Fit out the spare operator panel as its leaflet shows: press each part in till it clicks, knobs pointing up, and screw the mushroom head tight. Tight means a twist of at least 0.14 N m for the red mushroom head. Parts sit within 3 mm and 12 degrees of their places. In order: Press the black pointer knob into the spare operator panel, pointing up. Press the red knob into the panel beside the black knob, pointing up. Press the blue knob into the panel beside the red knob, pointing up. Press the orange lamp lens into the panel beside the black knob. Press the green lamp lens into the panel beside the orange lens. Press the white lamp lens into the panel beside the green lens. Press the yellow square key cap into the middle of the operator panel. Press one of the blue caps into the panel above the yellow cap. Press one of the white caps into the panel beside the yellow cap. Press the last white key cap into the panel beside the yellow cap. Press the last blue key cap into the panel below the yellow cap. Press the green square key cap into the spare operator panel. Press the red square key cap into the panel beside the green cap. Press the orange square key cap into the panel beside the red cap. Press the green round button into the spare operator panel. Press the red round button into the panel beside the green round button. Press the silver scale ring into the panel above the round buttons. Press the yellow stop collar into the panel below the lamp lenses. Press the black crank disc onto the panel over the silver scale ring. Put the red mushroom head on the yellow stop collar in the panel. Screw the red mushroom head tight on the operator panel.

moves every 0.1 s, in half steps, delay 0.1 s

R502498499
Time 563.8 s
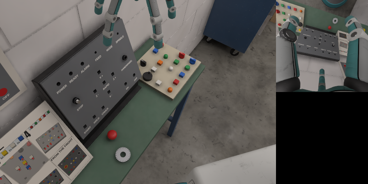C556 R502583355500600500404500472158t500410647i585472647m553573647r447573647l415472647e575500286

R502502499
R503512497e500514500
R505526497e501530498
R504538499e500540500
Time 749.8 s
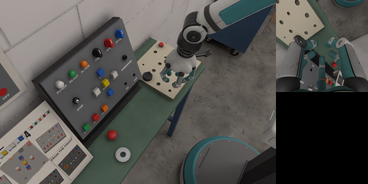C556 R542670383495600503442500419037t500473647i525492646m515521646r485522646l475492646e617539359

R553534585
R553536585
R553538585
R551542585
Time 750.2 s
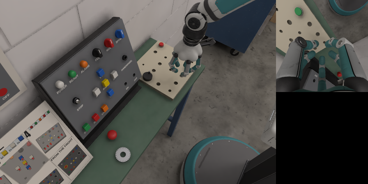C556 R554678402500600499442499419037t500473647i525492646m515521646r485522646l475492646e616542369

R548544580
R544542572
R537538562
R528534543
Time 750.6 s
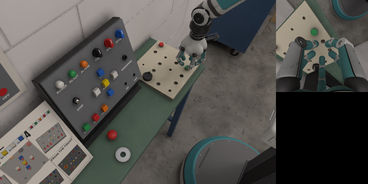C556 R565689422500600499442499419037t500473647i525492646m515521646r485522646l475492646e614547382

R518526526
R509512511
hold
hold
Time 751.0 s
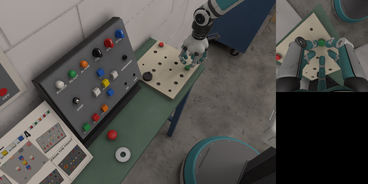C556 R568694427500600499442499419037t500473647i525492646m515521646r485522646l475492646e613550385

hold
hold
R500500500
R499500502
hold
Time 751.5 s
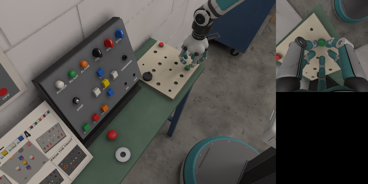C556 R568694427500600500442500419037t500473647i525492646m515521646r485522646l475492646e613550385

hold
R502516499
R502532499
R502540499
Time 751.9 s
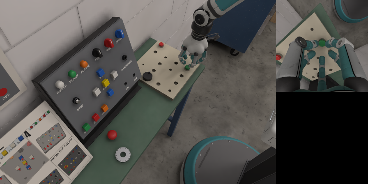C556 R567695427500600500442500419037t500473647i525492646m515521646r485522646l475492646e612550386

R502536501
R502528501
R502518499
hold
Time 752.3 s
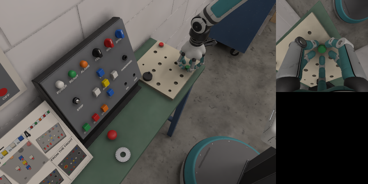C556 R567704427500600500442500419037t500473647i525492646m515521646r485522646l475492646e608556390

hold
hold
Rt500503500i497501500m498498500r501498500l502501500
Rt500507500i494502500m496495500r503495500l506502500
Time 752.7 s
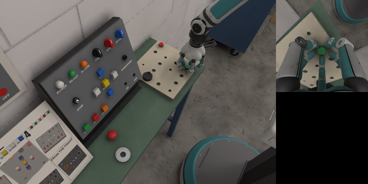C556 R567704427500600500442500419037t500473647i525492646m515521646r485522646l475492646e608556390

Rt500510500i491503500m494493500r505492500l509503500
Rt500505500i495501500m497496500r503496500l504501500
Rt500505500i495502500m497496500r503496500l505501500
Rt500503499i497501499m498497499r502497499l503501499
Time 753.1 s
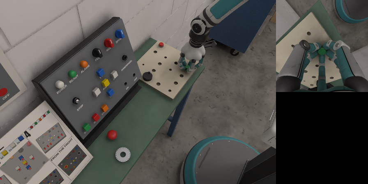C556 R567704427500600500442500419023t500481647i518494647m511516647r488516647l481494647e608556390

R502500501t500508495i489504494m494491494r507491494l511504494
Rt500513492i482506488m489485489r511485489l518506489
Rt500515491i480506487m488483487r512483487l519506488
Rt500512494i484505491m491487491r510487491l516505491
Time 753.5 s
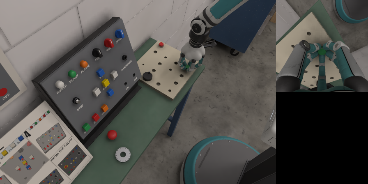C556 R567704427500600500442500419019t500483646i516495646m510514646r490514646l483495646e608556390

Rt500509495i488504493m493490493r508489493l513503493
hold
Rr507489493
R502486499
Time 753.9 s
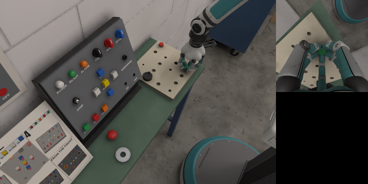C556 R567704427500600500442500419019t500483646i516495646m510514646r490514646l483495646e608556390

R502464499
R501442490
R497428472
R495424451
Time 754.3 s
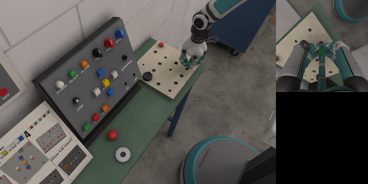C556 R567693424499600500442500419019t500483646i516495646m510514645r490514646l483495646e613549384

R491424433t500511494i486504492m492489492r508489492l514504492
R488432422t500512494i484505491m491487491r509487491l516504491
R488438416t500513492i482505489m490486490r510485489l518505489
R485444411t500514492i482506488m489485489r511485489
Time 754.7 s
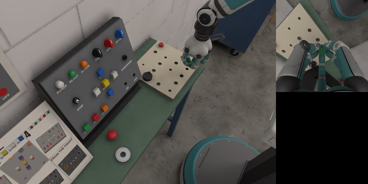C556 R565680410500600501442500419018t500483646i516495646m510514645r490514645l483495646e619541373

R482450408
R480456407501500502500l519505489
R478458407508500510500i484505490
R478462409513500520500
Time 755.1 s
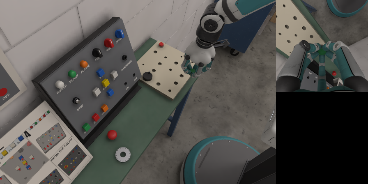C556 R560670390498600503442501419018t500483646i515495645m510514645r490514645l484495645e626535360

R476468413515500527500
R473476424517500528500
R472482436518500526500t500512494i486504493m491488492r508487492l514504492
R470488444518500526500t500513493i485504492m490487491r509486491l516505491
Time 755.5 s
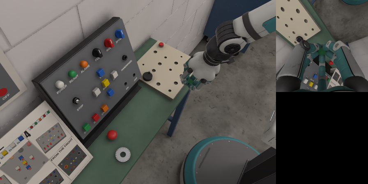C556 R553663370477596518442501419018t500483646i516495645m510514645r490514645l484494645e639531349

R467492455516500525500t500510495i488503494m492490494r506489494l512504494
R466496464514500523500m492490493l512504493
R467500470513500520500
R465504478513500520500
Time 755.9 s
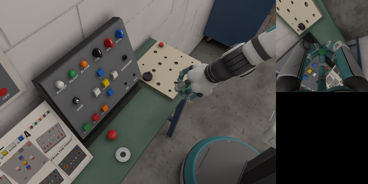C556 R545662362462588529442501419019t500483646i516495646m510514646r490515646l483494646e637531347

R463508485513500520500
R459510491513500522500t500511494i486503493m491489493r508487492l515504492
R454512500514500523500t500513493i484504491m490487491r509485490l517505490
R453516506516500523500t500514491i482505489m489485489r510484488l519506488
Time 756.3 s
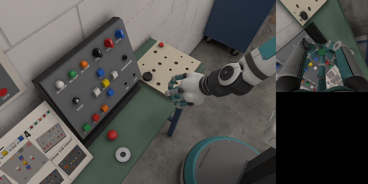C556 R537664360451579536442501419019t500483646i516495646m510514646r490514646l483494646e631533345

R447520512518500526500r510484489
R442524521519500530500
R438528529520500533500t500514492
R435530534523498531500
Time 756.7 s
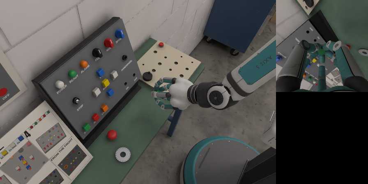C556 R522670364435560547442500419018t500483646i515495645m509514645r490514645l483495646e610542341

R435532540521500531500
R438532545519500528500
R447528541515500521500
R459520534
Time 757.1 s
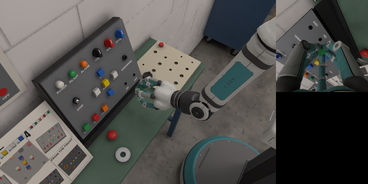C556 R509676371426541552442500418018t500483646i515495645m509514645r490514645l483495646e594553341

R477510523503500505500
R494502513
Rt500510495i488502494m493490494r506489494l513503493
hold
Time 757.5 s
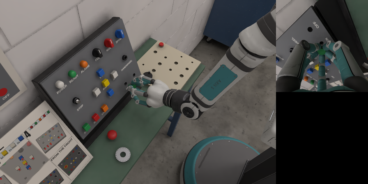C556 R504678375424538553442500418018t500483646i515495645m509514645r490514645l483495646e588559344

R502498501
hold
R501498502
R496500505
R491504510
R489506511
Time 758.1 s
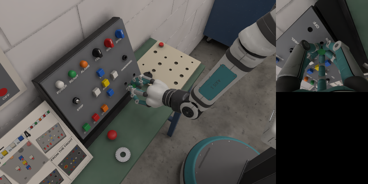C556 R503678376424538553442500418019t500483646i516495646m510514646r489514646l483494646e587560344

R489504511
R492502508
R494502507
R494502507
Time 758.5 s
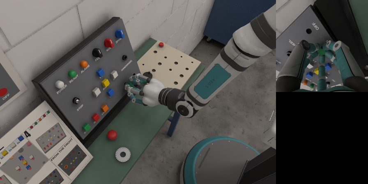C556 R500680378424538554442500418019t500483646i516495646m510514646r489514646l483494646e586562345

R492502508
R492504508
R494502507
R494502507t500512494i487502493m492490493r506488493l515504492
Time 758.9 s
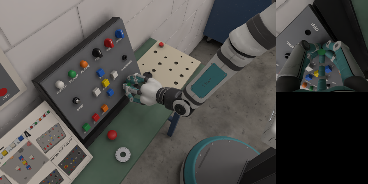C556 R498681379424538554442500418019t500483646i516495646m510514646r489514646l483494646e585563346

R492502506t500513492i485502491m491488491r507486491l517504490
Rt500515492i483503490m490487490r508484490l519505489
Rm490486490r509484490
Rl519505489
R494502507500500500500
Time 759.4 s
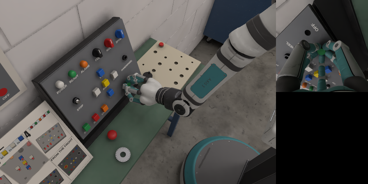C556 R498681379424537554442500418018t500483646i515494645m509513645r489513645l483494645e584563346

hold
R499498504
R504496501
hold
R502496501t499516491l520505488
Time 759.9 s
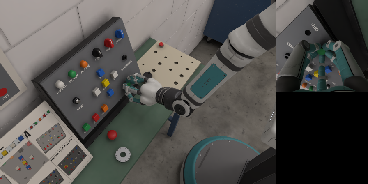C556 R498681379424538554442500418018t500483646i515495645m509513645r489514645l483494645e585563346

Rt499514492i485502492m491488492r508486491l518504490
Rt499515491i483503490m490487490r509484490l520505488
Rt500511494i488502493m493490493r506489493l514504492
Rt500503498i496501498m498497498r502497498l504501498
R502498501t500499500i501500500m500501500r499500500l499500500
Rr499500500
Rm500501500r499500500
Rt500499500i500500499r499501500l499500500
Rt500497500i502499500m502502500r498502500l498499500
Ri503499499m502502499r498502499l497499499
R506496500t500499500i502499500m501501500r499501500l499499500
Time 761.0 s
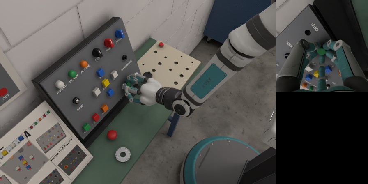C556 R498681379424538554442500418025t500479647i518494646m511516646r487516646l480493646e585563346

R522488489t500496499i504498500m503504500r498504500l496499500
R538478475497500497500t500496500i505498501m503504501r498504501l496499501
R554468463491500487500t500496500m503504501
R562458457485500479500r499502501
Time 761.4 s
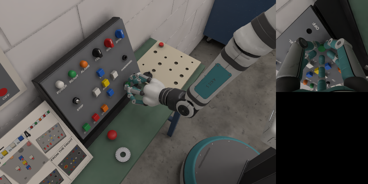C556 R503678375425540553442500418033t500475646i523492646m514519646r485520646l476492646e591556344

R563446459482502474500i502500501
R560440471479502469500
R549440497477500469500
R537446525479500471500
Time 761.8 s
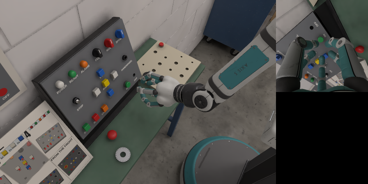C556 R515669368434558548442501419036t500474646i525492647m515521646r485521647l475492646e607544343

R522464539482500476500
R511480544485500479500
R506488547486500482500
R504492545488500484500
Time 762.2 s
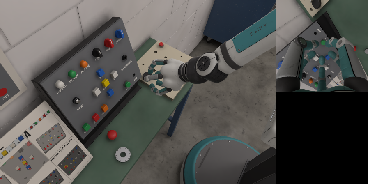C556 R521661375446575539442500419036t500474646i525492647m515521646r485521647l475492646e620536348

R507494541490500485500
R508498539490500485500
R506498539490500485500
R505500543488500484500
